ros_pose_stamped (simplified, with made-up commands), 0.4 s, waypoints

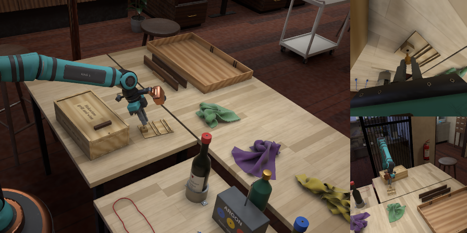R 711 -296 69, 21 -36 -91, 87 50 0, 15. Base. Camera -231 -1166 1063, 64 48 -60, 64 -76 9
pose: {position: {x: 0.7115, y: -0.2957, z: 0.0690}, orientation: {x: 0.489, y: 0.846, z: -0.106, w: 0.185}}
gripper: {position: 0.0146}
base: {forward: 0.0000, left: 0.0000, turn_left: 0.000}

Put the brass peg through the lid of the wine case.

pose: {position: {x: 0.6052, y: -0.2945, z: 0.1667}, orientation: {x: 0.340, y: 0.919, z: -0.068, w: 0.186}}
gripper: {position: 0.0000}
